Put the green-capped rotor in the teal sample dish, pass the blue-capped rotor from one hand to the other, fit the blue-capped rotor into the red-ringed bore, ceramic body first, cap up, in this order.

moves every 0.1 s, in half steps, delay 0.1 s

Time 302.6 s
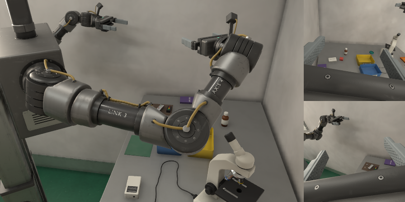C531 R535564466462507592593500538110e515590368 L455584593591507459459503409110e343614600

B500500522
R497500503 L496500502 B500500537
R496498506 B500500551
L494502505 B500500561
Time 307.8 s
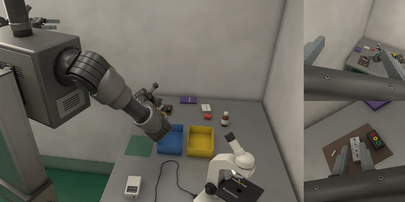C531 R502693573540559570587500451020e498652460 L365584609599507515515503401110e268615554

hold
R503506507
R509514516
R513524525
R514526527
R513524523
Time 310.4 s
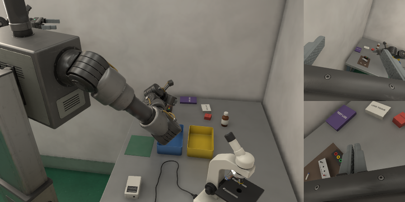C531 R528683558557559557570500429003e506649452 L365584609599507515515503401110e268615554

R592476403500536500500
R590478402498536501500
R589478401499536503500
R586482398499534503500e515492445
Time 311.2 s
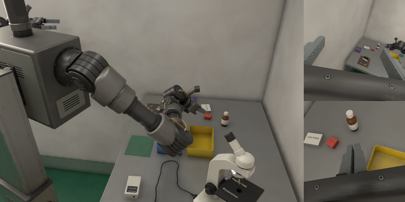C531 R560676519574562526532501405003e514645430 L364584609599507515515503401110e268615554

R560508385499530512500
R554512381499528513500
R549516381498526514500
R542524380498524516500
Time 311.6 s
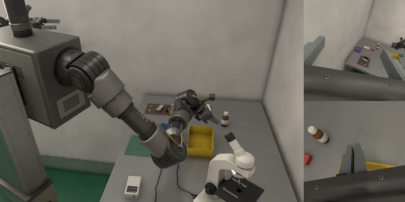C531 R572677497571569512514503401003e507650420 L365584609599507515515503401110e268615554

R540528379498524516500
R535530379497522519500
R534532375497522519500
R530532377498522521500
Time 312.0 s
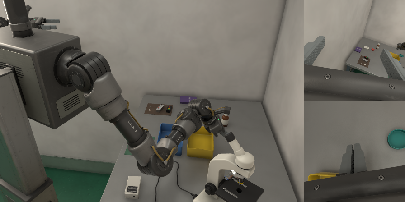C531 R579682474564577501499502400003e495658416 L365584609599507515515503401110e268615554

R529534379497522519500
R528534391499520518500
R525536410499516513500
R516536442500510509500e497502512
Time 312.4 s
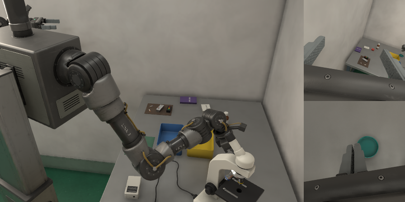C531 R585689451554584493485501401003e489662419 L365584609599507515515503401110e268615554

R508532474
R500522496499502503500
hold
R499500503500500500500
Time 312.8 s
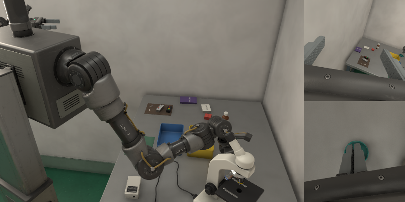C531 R586694446550586490481500402003e488662420 L365584609599507515515503401110e268615554

hold
hold
R501512502 L512510497499500503460
R501522502 L528524494498498505460
R500532500 L551544490497496508460
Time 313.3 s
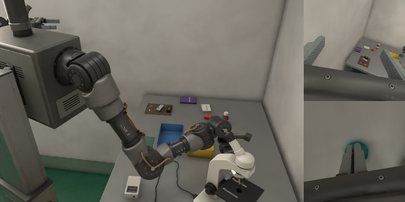C531 R586695446551586491482500402003e489662420 L365584609599507515515503401110e268615554

R500532500 L569558487498496510460
R500528500 L582570483497496512460
R500518500 L588576482495494513460
R500508500 L592582480494494516461
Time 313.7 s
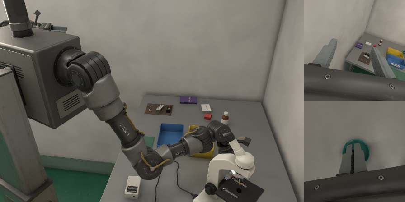C531 R586701446551586491482500402003e488663420 L377594607597514518517502402059e271617557

R500504500500500500517 L592582480494494516500
L592580480496494515500e573546531
L594582480496494515500e583554528
L595582481496494515500
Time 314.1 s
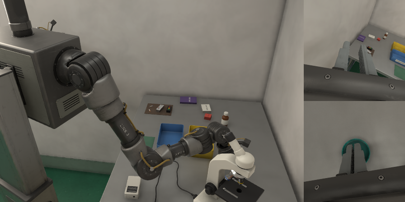C531 R586702446551586491482500402006e488663420 L394610603595524521521500402020e282624562

L595582481494494516500
L592580480494494516500
R500496500 L592580480496494515500
R500484500 L589580479496494515500
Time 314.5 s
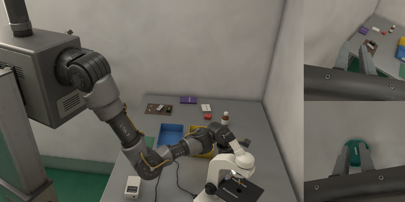C531 R586702446551586491482500402020e488663420 L413625600591534523525499403020e299634567

R500466500 L590582481494494516500
R497440508501496497500 L592582480494494516500
R491422524500492496500 L592582480496494515500
R477426556502482490500 L591582479496494515500
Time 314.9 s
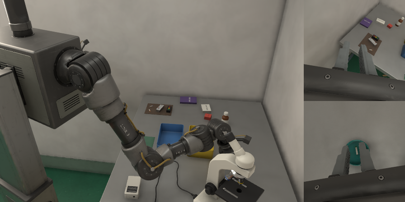C531 R586696447551586491482500402020e488663420 L430641596586544525528499404020e317642567

R466444585504474485500 L588580482496494515500
R455462608505466482500 L590580481494494516500e597530472
R454468613504464480500 L590580481494494516500
R453470615504462480500 L592580480496494515500
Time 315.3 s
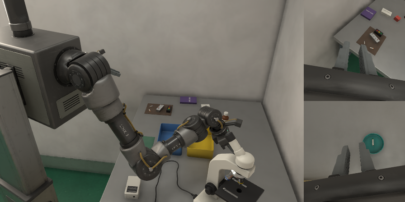C531 R580684461559581501497503400020e485664420 L448656593581553526532499405020e335648563

R453470614507462481500 L590580481496494515500
R451470614507462481500 L590580481496494515500
R450470617507462481500 L590580481496492515500
R452470616506464480500 L588580482496492515500
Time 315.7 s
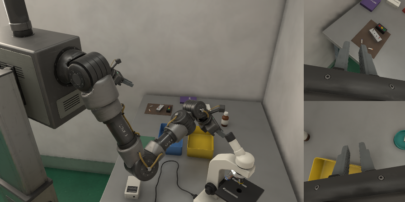C531 R571678482566573519522505403020e483665421 L465672589574562527535499406020e353650558

R452470616506464480500 L586580481495494513500
R449470615506462480500e523490507 L575580486496494511500
R450470613506462480500e514496522 L555574491497496508500
R452472607505466482500 L530562498
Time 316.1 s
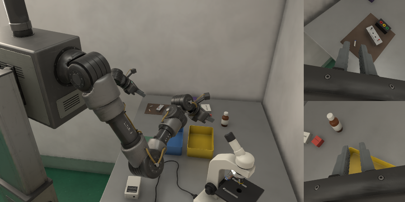C531 R562673504568563537545504411020e488662419 L482687585567569527538500408020e370647554

R458474591506472484500e524490520 L511542504
R469480567504478489500e530484508 L502524504500498500500
R478488543503484492500
R489494520
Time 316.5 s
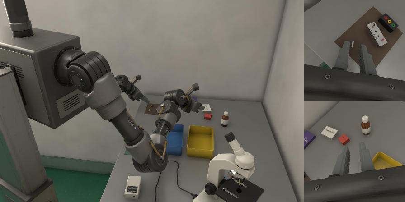C531 R554668522566554552562501421020e492661423 L486697585565571528539500408020e377646551

hold
hold
R500500500
hold
